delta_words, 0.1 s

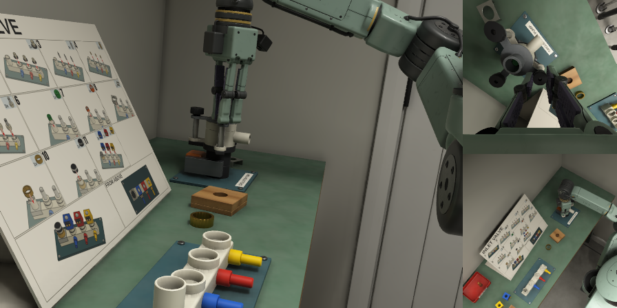R -1 122 903, 0 100 0, 59 0 -81, 24. Base. Camera 261, 2 21 98, 99 -10 0

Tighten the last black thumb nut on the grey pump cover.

R tipaway 0 open 15 B500500500
